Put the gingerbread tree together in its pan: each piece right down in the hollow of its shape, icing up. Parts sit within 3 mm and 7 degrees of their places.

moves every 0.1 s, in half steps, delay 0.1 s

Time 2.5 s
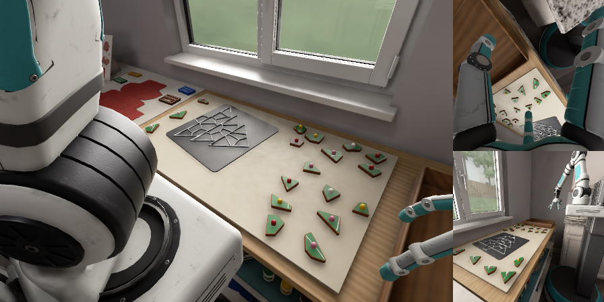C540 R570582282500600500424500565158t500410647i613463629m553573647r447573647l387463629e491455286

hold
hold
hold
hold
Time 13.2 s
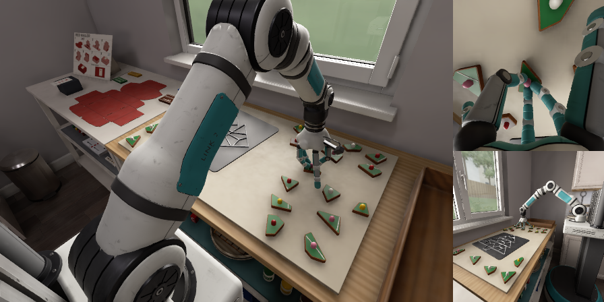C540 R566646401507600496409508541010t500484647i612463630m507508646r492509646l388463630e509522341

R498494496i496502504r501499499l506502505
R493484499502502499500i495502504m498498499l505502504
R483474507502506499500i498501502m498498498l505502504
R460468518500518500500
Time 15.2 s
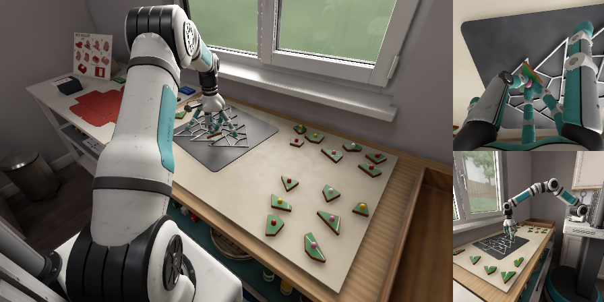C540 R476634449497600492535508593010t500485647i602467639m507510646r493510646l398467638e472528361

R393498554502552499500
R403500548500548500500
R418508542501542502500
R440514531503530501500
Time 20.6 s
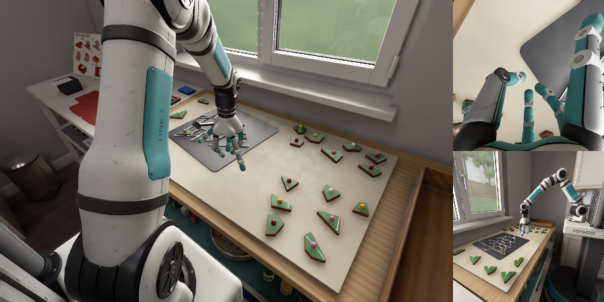C540 R495635408494600495572508569024t500480646i608465633m512516647r489517646l387463629e478506337

R581498404500494500500
R579498405500494500500
R579498405499494498500
R577500410499494498500
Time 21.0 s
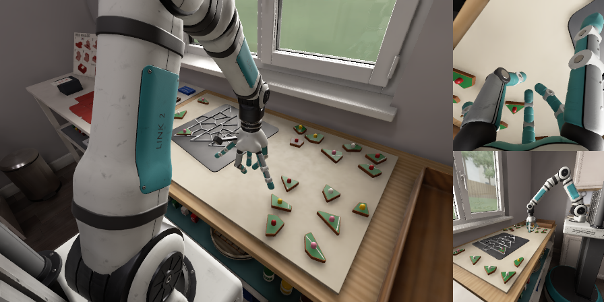C540 R515635385494600495567508574024t500480646i608465633m512516647r489517646l387463629e485500324

R570504418499494498500
R562506428499494498500
R547508444
R533508460497498499500
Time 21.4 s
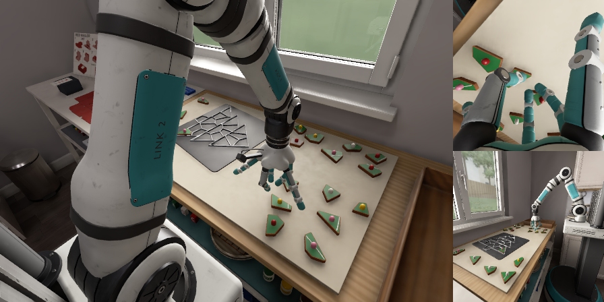C540 R528636370495600495564507576024t500480646i608465633m512516647r489517646l387463629e489499319

R518508477
R508504489
R502502495
hold
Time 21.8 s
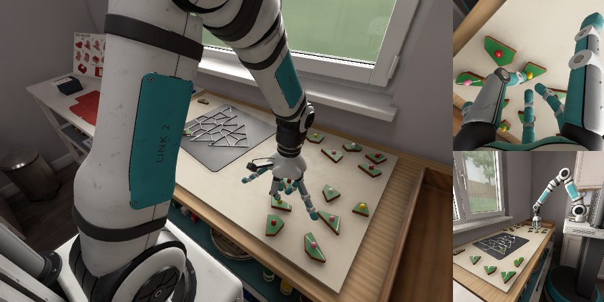C540 R533638364495600494564508577024t500480646i608465633m512516647r489517646l387463629e491499318

hold
hold
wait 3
R497512499t500503500m498497500r501498500
R496526502502498499500t500502499i504499496m499498499r500499500
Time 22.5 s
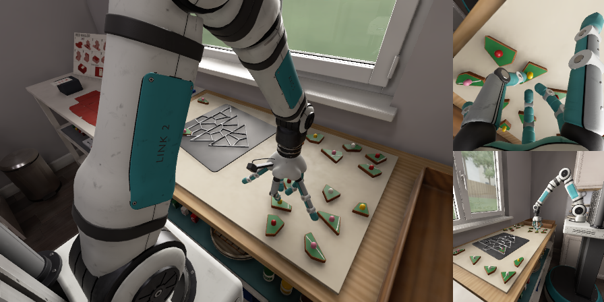C540 R533638364495600493564508577024t500480646i608465633m512516647r489517646l387463629e491499318

R498530501t500503498i502499498m498497498r501498499l502501502
R499526498t500502500i505498496m499498500r501499500l500500499
R500520496t500503501m498497501r502497501l500500499
R501512497
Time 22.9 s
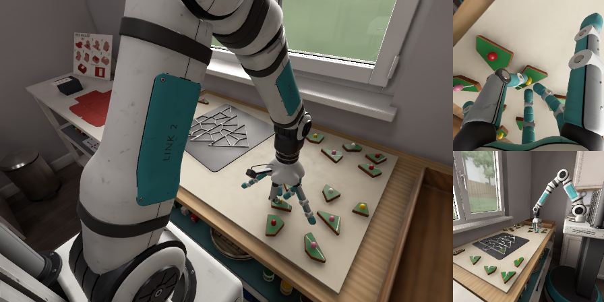C540 R533645364495600494563508577018t500484646i610464632m510514646r490515646l389464631e494502322

Rt500504500m497496500r502496500
R499502498t500499500m497496500r503496500
Rt500499500m497496500r503496500
Rm500501500r503496500
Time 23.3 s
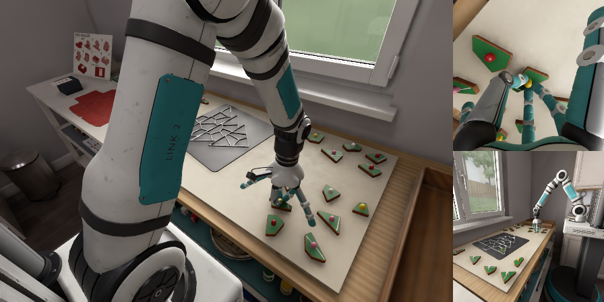C540 R533646365496600494563507577011t500485647i613463629m507510647r492511647l388464629e495502322

Rm501501500
Rt500505498i498501502m497498498r502499498l500500501
R497500495i495502505l502501502
R498494496i494502505r501499499l503501503
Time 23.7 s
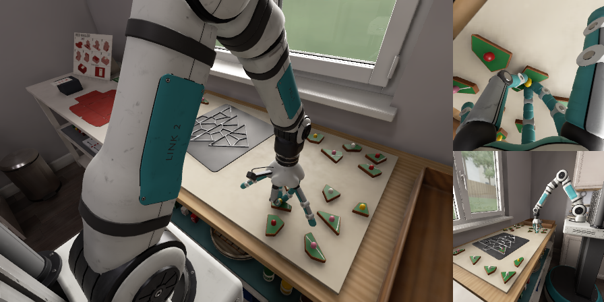C540 R533646365496600494563507577010t500484647i612464630m507509646r493509647l387463629e495502322

R496484502501496502500i494502505r502497498l506502505
R494474510500490500500i497501503m498496498l505501504
R487468527500474500500i496501503l505501504
R479466547500456500500l504501504
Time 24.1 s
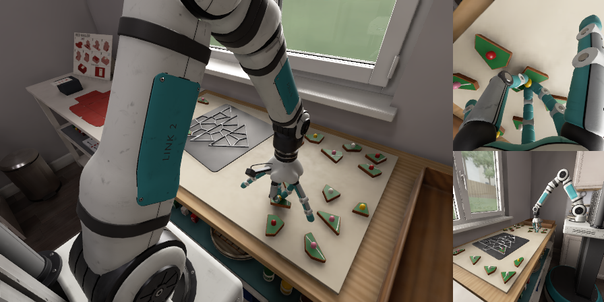C540 R531641368496600494555507583009t500485647i606466635m507509647r493509646l393465634e492501321

R471470567500438500500i498500501l504502503
R465474579500426500500i498501501l504502503
R462480583500422500500l501501501
R462484583500422500500l501500501
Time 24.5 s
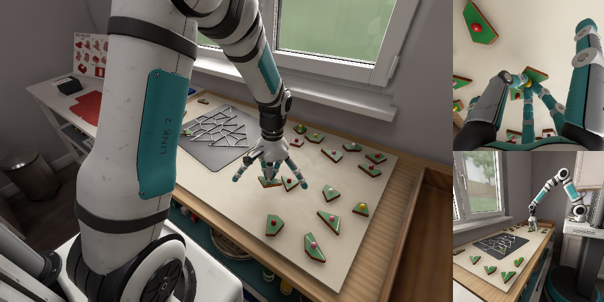C540 R525636382499600492513508599009t500485647i602467637m507509647r493509646l398467638e488501325

R462488583501422502500
R462492583501422502500l501500500
R465496584502422499500
R465496584502422499500
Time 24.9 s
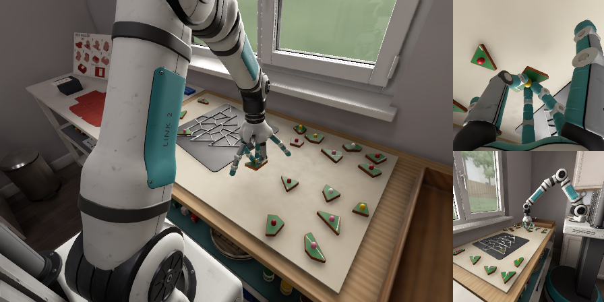C540 R516634403504600493448508585009t500485647i602467638m507509647r493509646l398467638e484506335

R462496583501422502500t500503498r502498499l501500500
R462498583501420502500
R464498582502420499500
R464498582502422499500
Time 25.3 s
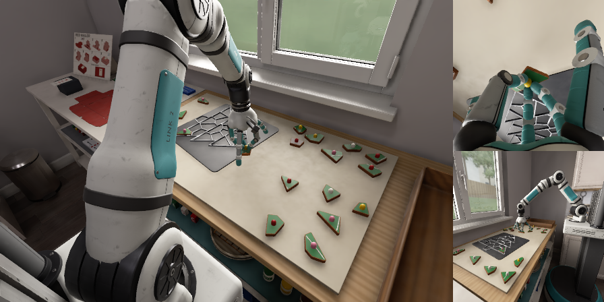C540 R509634420507600496412508547010t500485646i602467638m507509647r493509647l399467638e482510342

R464498582500422500500
R465498579501424502500
R467502571503432501500
R473508561503440501500
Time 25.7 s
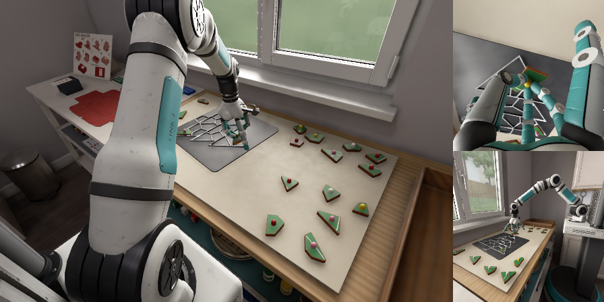C540 R501634439508600500401508491010t500485646i602467638m507509647r493509647l399467638e478518352

R479514547502454499500
R487518532502468499500
R492514515503482501500
R497510506501492502500
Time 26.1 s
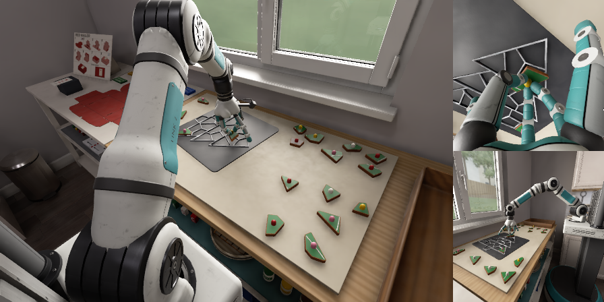C540 R497638449507600503409508460010t500485646i602467638m507509647r493509647l399467638e477526358

hold
hold
R501496497502500499500
hold
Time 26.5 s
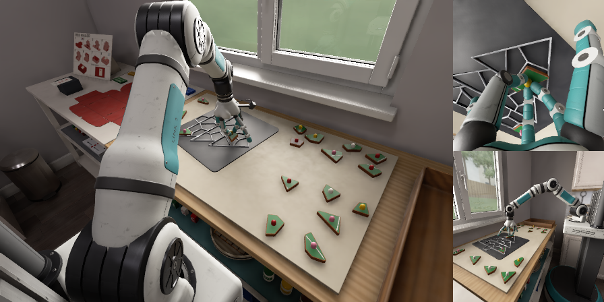C540 R497639449507600503409508459010t500485646i602467638m507509647r493509647l399467638e477526359

hold
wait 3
R498504496502498499500m499496498r501497499l499500500
R495510496501498497500
R497512495
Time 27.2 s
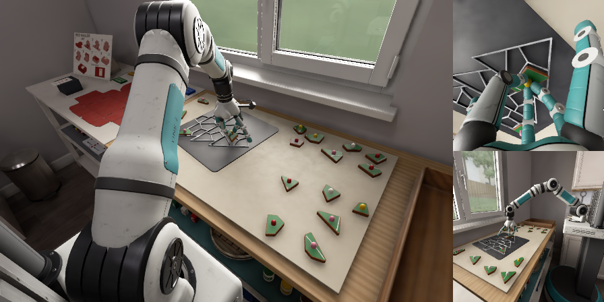C540 R496640449508600504410509458010t500484646i602467638m507509647r493509647l398467638e476526359

R499512498
R501508497
R501506497
R501506497
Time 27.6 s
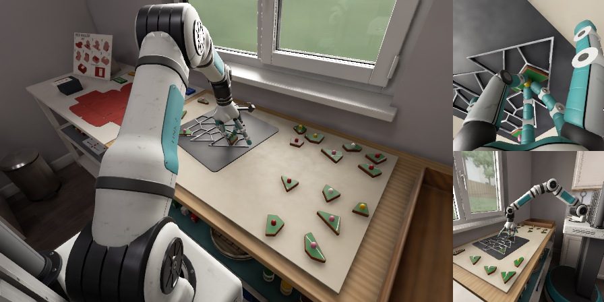C540 R496643449508600504410509458009t500484647i602467638m507509647r493509647l398467638e477528360

R501506497
R499504498
R499502498
R501500497
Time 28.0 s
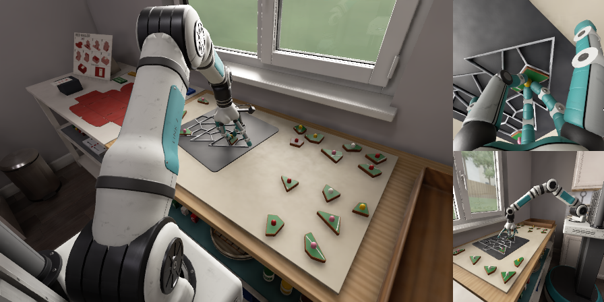C540 R496644449508600504410509458009t500484647i602467638m508509647r493509647l398467638e477528360

hold
hold
hold
Rt500502499m499498499r500499499
Rt500501500m500500501r500499500
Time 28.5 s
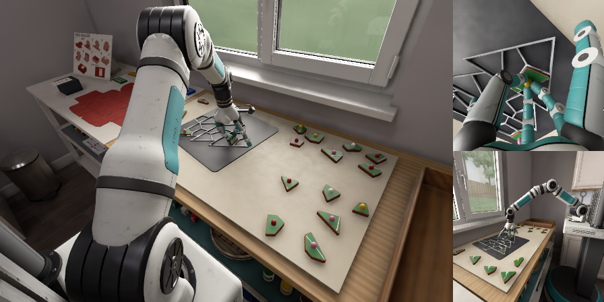C540 R496644449508600504410509458010t500484647i602467638m508509647r493509647l398467638e477528360

R498496496t500499500m500501500r500501500
Rm501501500r499501500
Rt500499500r499501500
Rt500499500m501501500r499501500
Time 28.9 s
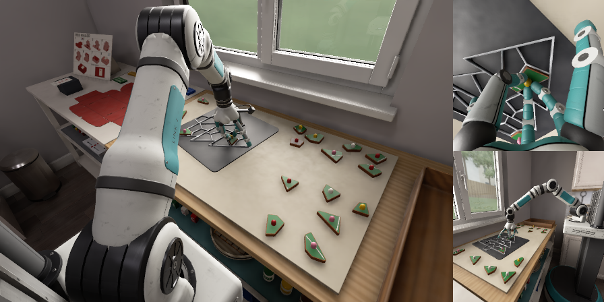C540 R496644449508600504410509458012t500483647i602467638m508510647r492510647l398467638e477528360

R501494497t500495500m503504500r497504500l499500500
R501490497i506498496m504506500r496506500l494498496
R501484497t500498500i508497494m503506500l492497494
R501480497t500501500i508497493r498504500l493498494
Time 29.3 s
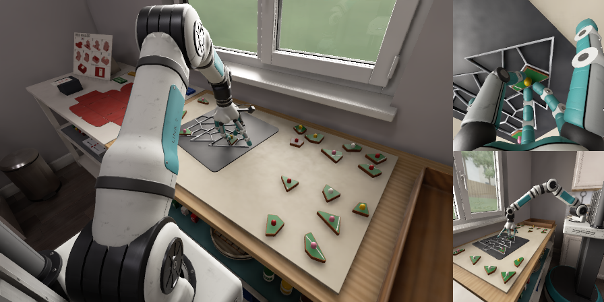C540 R496643449508600504410509458022t500478647i606466635m511514647r489514647l393465635e476527360

R505476493i505498495
R513474486502502499500i504499497l496499496
R531476468502506499500
R549478447500508500500
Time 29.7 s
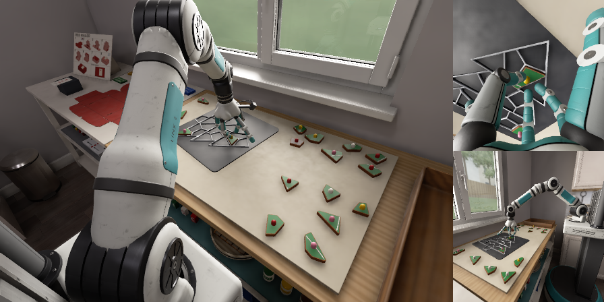C540 R498639447509600504409510459024t500480647i612464630m512516647r488516647l391465632e477525358

R570482427498512501500l498499498
R583486416500514500500
R589490411500516500500
R588494409498516501500l496499496
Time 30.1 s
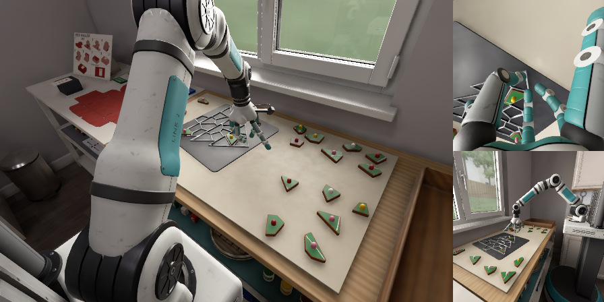C540 R517635428509600503405509470024t500480647i612464630m512516647r488516647l391465633e484515347

R588496409498516501500i500500499
R588498409500514500500
R588498409500514500500
R588498409500516500500
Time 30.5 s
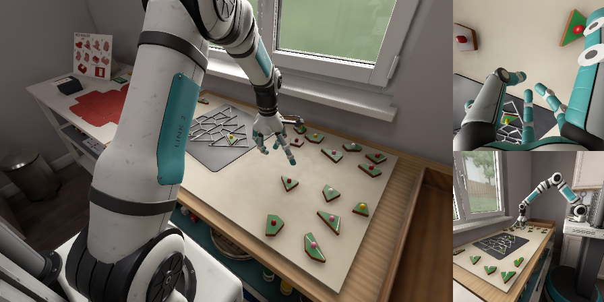C540 R536635409508600502402508480024t500480647i612464629m512516647r488516647l390465632e492510337

R588498409498516501500i500500501
R587498412497516499500
R587498412499516498500i500500501
R585500413500514500500
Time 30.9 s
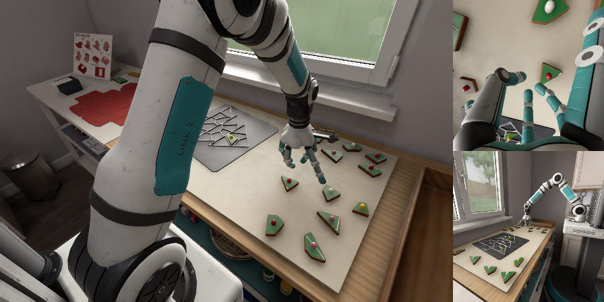C540 R553635392508600501401508491024t500480647i613463629m512516647r488516647l390465632e498508331

R577502419500514500500
R566506432499512498500i501500499
R549510447499508498500
R535510464500506500500
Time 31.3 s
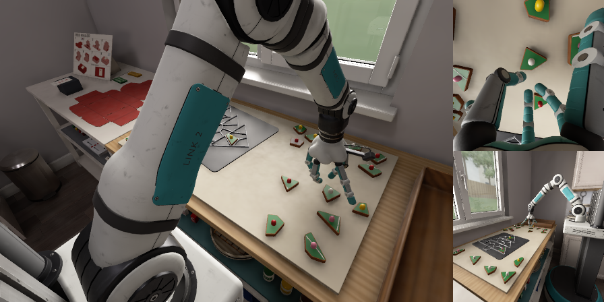C540 R570637375508600500400508501024t500480647i611464631m512516647r488516647l390465632e506508323

R520506478i502499498
R508504489
hold
hold
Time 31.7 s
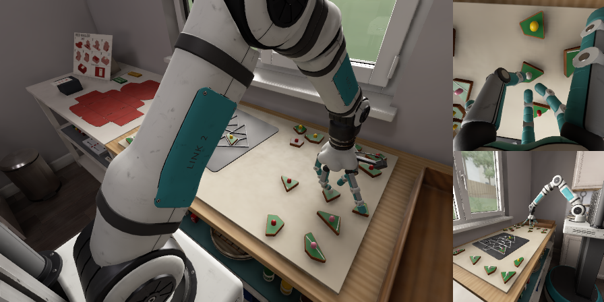C540 R573638372508600500400508503024t500480647i613464629m512516647r488516647l390465632e508509323

R500498500
hold
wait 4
R499512498500502500500t500503500m498497500r502497500
R501526497t500504499i498500501m498497499r502498499l498499498
